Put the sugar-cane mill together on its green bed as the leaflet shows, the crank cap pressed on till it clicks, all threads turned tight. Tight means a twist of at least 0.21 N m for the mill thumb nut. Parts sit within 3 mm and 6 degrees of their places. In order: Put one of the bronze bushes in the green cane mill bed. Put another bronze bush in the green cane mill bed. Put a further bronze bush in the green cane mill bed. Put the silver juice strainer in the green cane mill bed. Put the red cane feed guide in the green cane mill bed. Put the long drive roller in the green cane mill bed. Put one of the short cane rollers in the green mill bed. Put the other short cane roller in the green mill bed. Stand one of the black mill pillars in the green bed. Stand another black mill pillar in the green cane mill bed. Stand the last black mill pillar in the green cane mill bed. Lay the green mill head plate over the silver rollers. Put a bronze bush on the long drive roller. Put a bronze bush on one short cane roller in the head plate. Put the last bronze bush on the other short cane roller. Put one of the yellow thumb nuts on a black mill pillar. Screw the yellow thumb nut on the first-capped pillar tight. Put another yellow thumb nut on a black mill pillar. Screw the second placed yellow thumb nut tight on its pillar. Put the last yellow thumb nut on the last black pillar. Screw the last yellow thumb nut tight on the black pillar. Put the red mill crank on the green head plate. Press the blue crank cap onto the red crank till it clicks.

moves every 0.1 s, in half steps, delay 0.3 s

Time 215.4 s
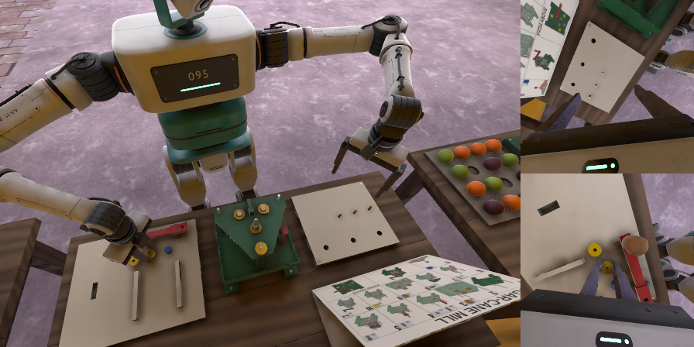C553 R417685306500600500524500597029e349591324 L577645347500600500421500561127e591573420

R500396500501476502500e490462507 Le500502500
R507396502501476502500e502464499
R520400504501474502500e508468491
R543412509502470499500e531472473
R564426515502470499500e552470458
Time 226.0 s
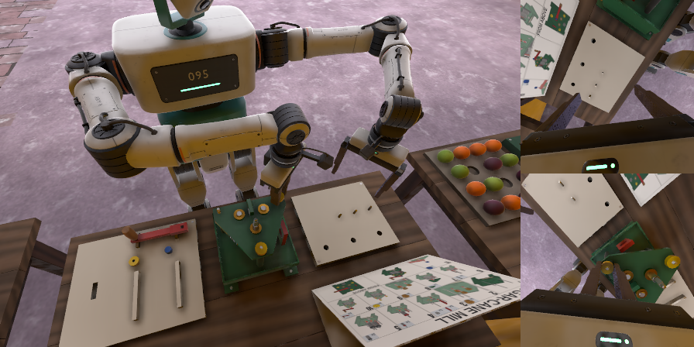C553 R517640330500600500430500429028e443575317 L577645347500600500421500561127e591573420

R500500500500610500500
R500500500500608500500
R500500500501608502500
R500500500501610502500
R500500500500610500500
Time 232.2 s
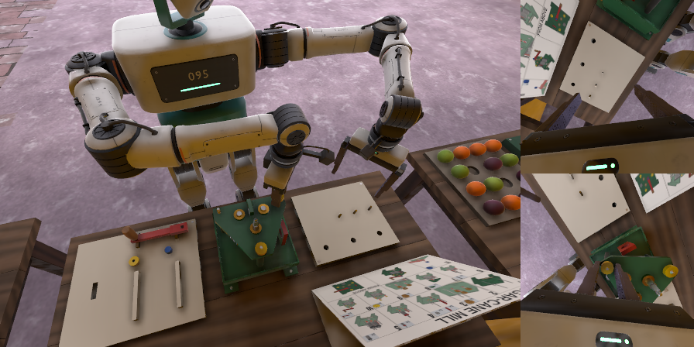C553 R517641330500600500479501402036e443576317 L577645347500600500421500561127e591573420

R500500500500500500500
R500500500500502500464
hold
R500500500500500500500
hold
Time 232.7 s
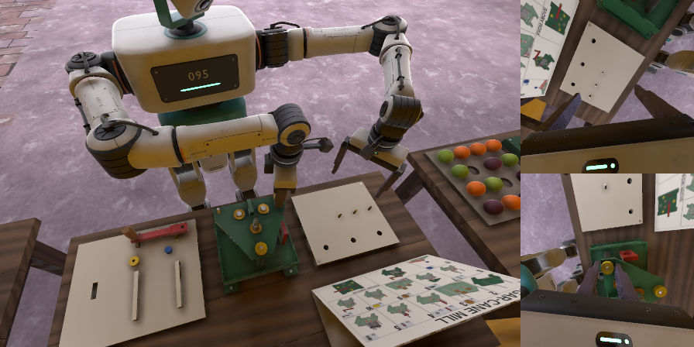C553 R517641330500600500497500400036e443576317 L577645347500600500421500561127e591573420

hold
hold
R500500500500524500500
R500500500500568500500
R500500500500598500500
R500500500500608500500
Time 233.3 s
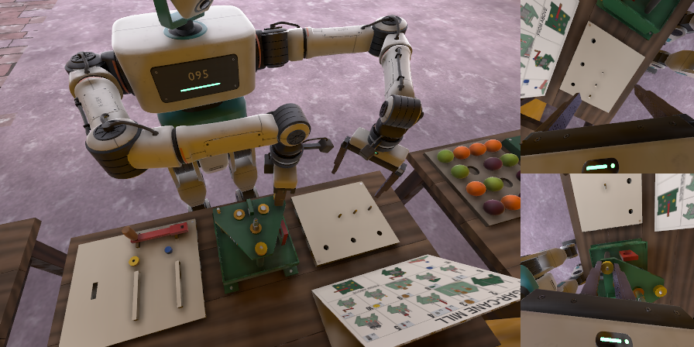C553 R517641330500600500483500401027e443576317 L577645347500600500421500561127e591573420

R500500500500610500500
R500500500500610500500
R500500500500608500500
R500500500500608500500
R500500500500610500500
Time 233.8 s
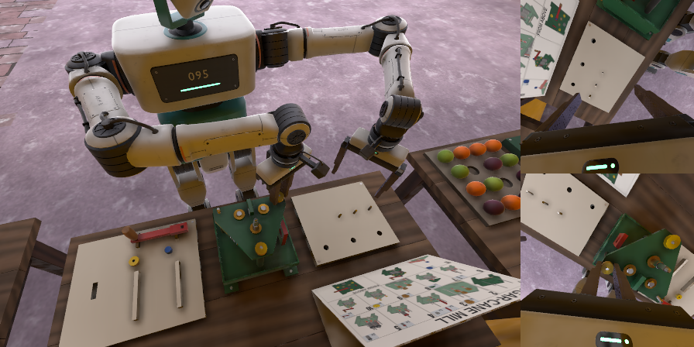C553 R517641330500600500412500453027e443575318 L577645347500600500421500561127e591573420

R500500500500610500500
R500500500500608500500
R500500500500608500500
R500500500500610500500
R500500500500610500500
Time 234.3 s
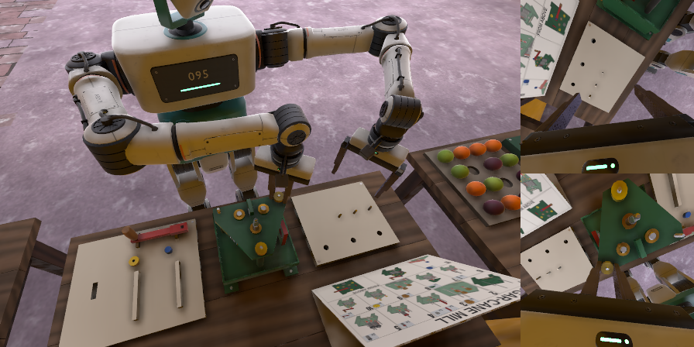C553 R517641330500600500414500551027e443574318 L577645347500600500421500561127e591573420

R500500500500608500500
R500500500500608500500e499484503
R500500500500610500500
R498500501500610500500
R498500501500608500500
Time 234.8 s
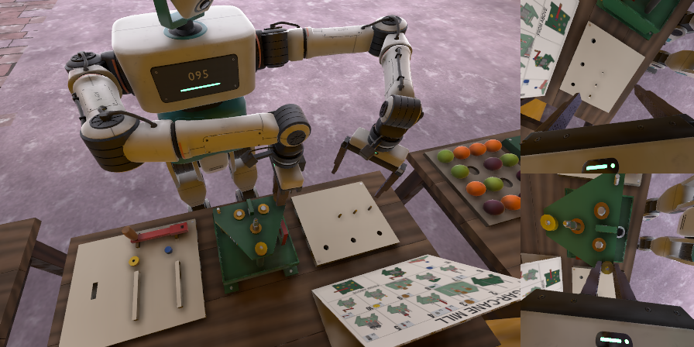C553 R517641330500600500499500600027e443571318 L577645347500600500421500561127e591573420

R498500501500608500500
R500500500500610500500
R500500500501610502500
R500500500500608500500
R500500500500608500500
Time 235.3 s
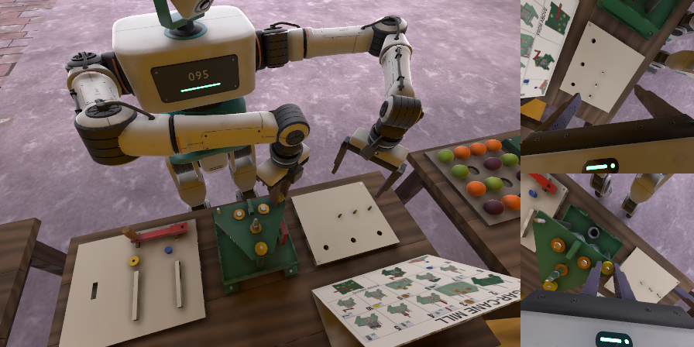C553 R517641330500600500590500543027e443568319 L577645347500600500421500561127e591573420

R500500500500610500500
R500500500500610500500
R500500500500608500500
R500500500500608500500
R500500500500584500500
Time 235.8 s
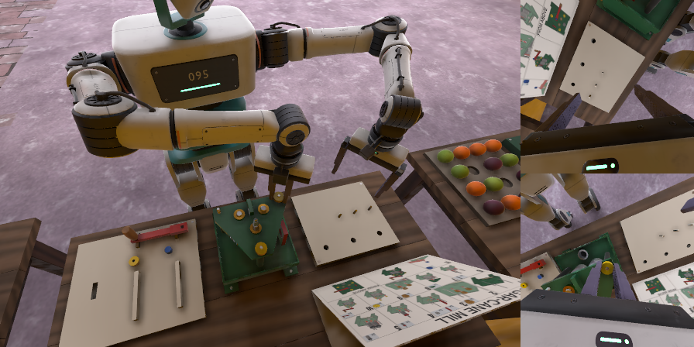C553 R517641330500600500583500445027e443564320 L577645347500600500421500561127e591573420

R500500500500542500500
hold
hold
R498500501500500500510
R498500501500500500509
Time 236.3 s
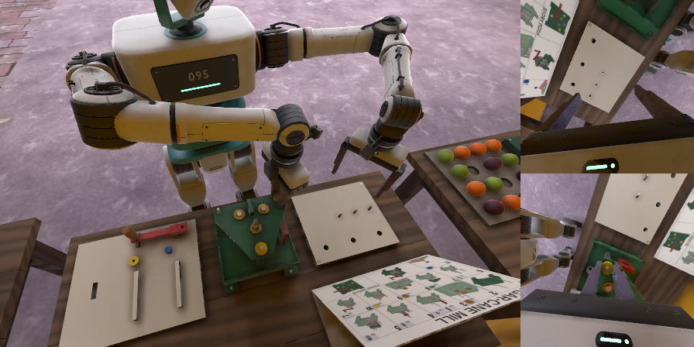C553 R517641330500600500547500412027e444562321 L577645347500600500421500561127e591573420

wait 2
R500500500
hold
R502500499500492500500
R500500500500454500500
R500500500500412500500
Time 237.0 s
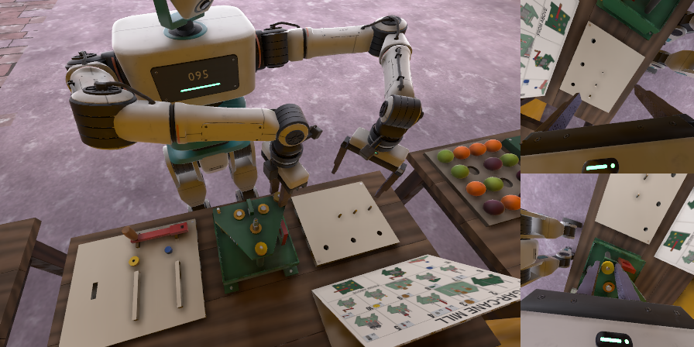C553 R517641331500600500547500412036e443562321 L577645347500600500421500561127e591573420

R500500500500394500500
R500500500500392500500
R500500500500392500500
R500500500500392500500
R500500500500392500500
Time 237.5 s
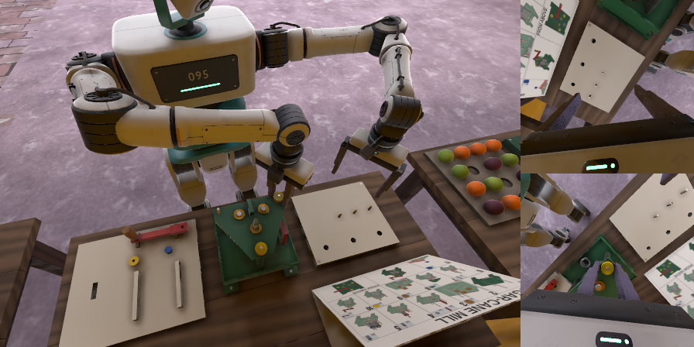C553 R517641330500600500591500458036e443565320 L577645347500600500421500561127e591573420

R500500500500390500500
R499502498500390500500
R500500500500392500500
R500500500500392500500
R500500500500390500500
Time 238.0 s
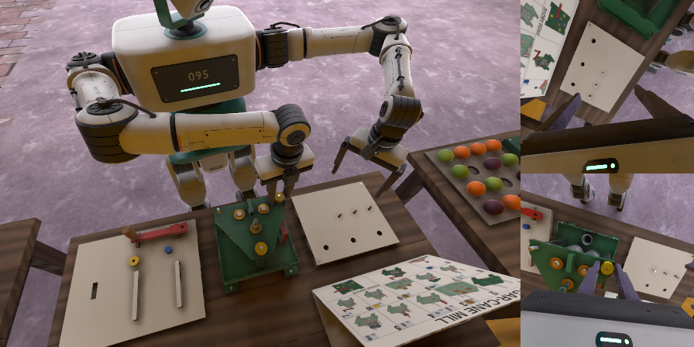C553 R517641331500600500583500556036e443569319 L577645347500600500421500561127e591573420

R500500500500390500500
R500500500500392500500
R500500500500392500500
R500500500500392500500
R500500500500392500500
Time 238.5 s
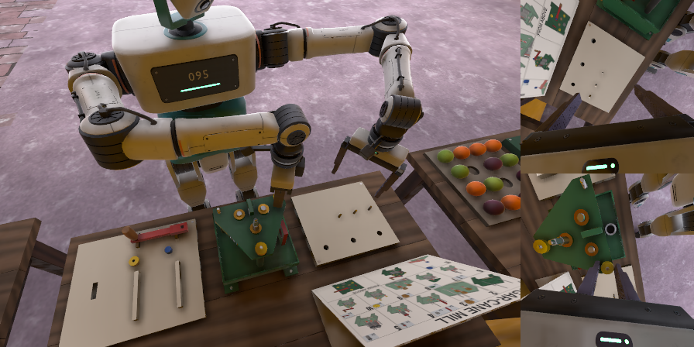C553 R517641330500600500494500600036e443572318 L577645347500600500421500561127e591573420

R500500500500390500500
R500500500500390500500
R500500500500392500500
R500500500500392500500
R500500500501390502500
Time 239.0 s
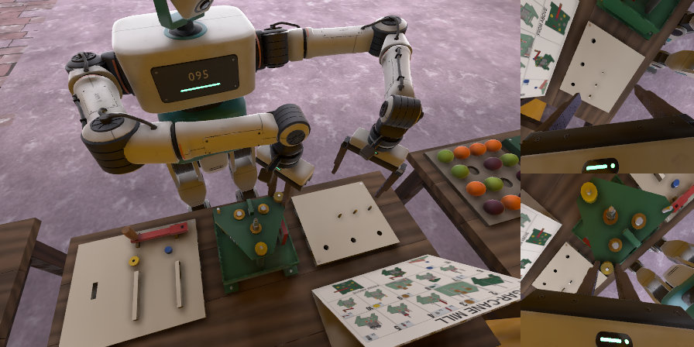C553 R517641330500600500407500537036e443574318 L577645347500600500421500561127e591573420

R500500500501390502500
R501500502500392500500
R500500500500392500500
R500500500500392500500
R500502500500392500500
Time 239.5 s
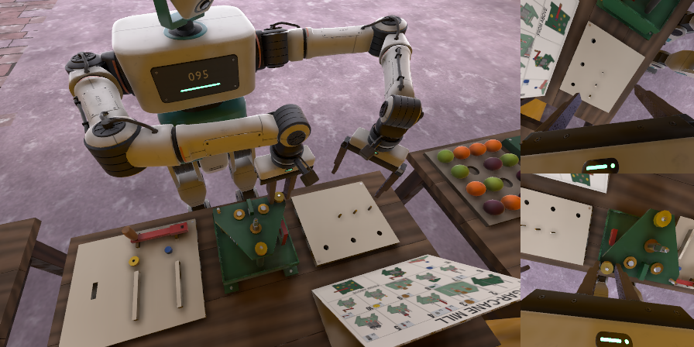C553 R517641330500600500414500448036e443576317 L577645347500600500421500561127e591573420

R500502500500398500500
R500500500500436500500
hold
hold
R500500500500500500464
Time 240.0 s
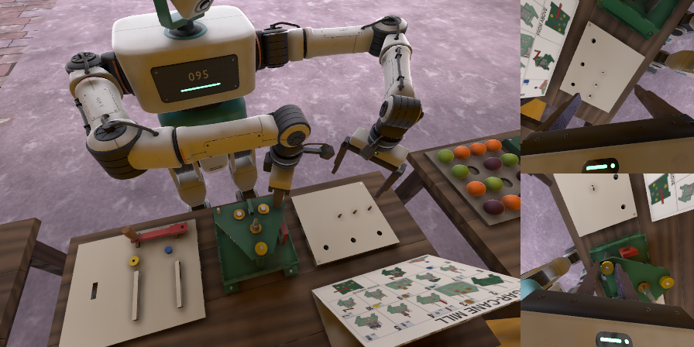C553 R517641330500600500493500400036e443577317 L577645347500600500421500561127e591573420

hold
hold
hold
hold
hold
R500500500500508500500
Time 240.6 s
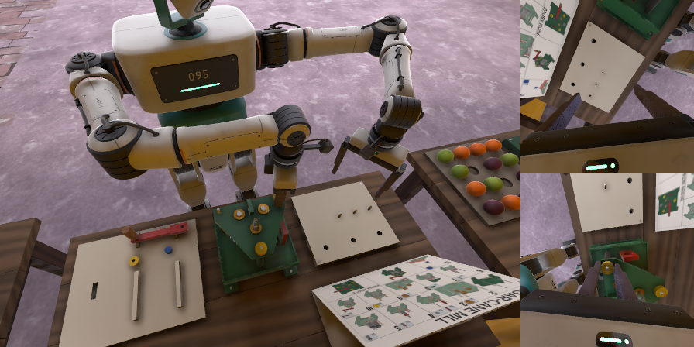C553 R517641330500600500497500400029e443577317 L577645347500600500421500561127e591573420

R500500500500546500500
R500500500500586500500
R500500500500604500500
R500500500500608500500
R500500500500610500500
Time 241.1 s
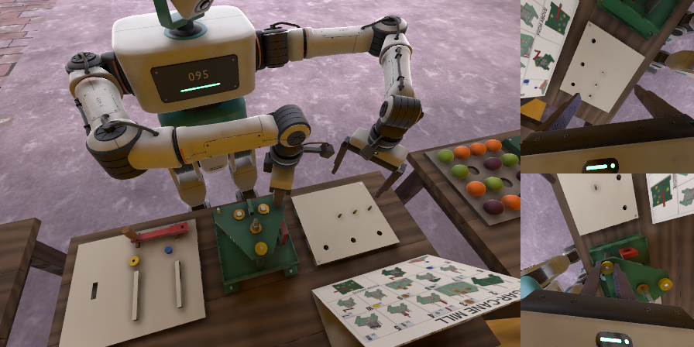C553 R517641330500600500464500407029e443576317 L577645347500600500421500561127e591573420

R500500500500610500500
R500500500500608500500
R500500500500608500500
R500500500500610500500
R500500500500610500500
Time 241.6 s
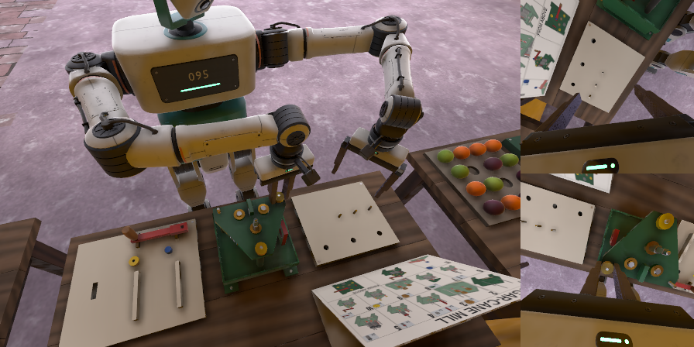C553 R517641330500600500402500482029e443575317 L577645347500600500421500561127e591573420

R500500500500608500500
R500500500500608500500
R500500500500610500500
R500500500500610500500e501488502
R498500501500608500500
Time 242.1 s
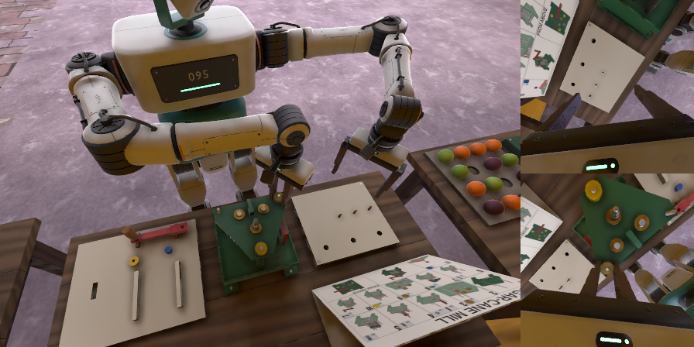C553 R517641330500600500434500575029e443574318 L577645347500600500421500561127e591573420

R498500501500608500500
R498500501500610500500
R498500501500610500500
R498500501500608500500
R498500501500608500500
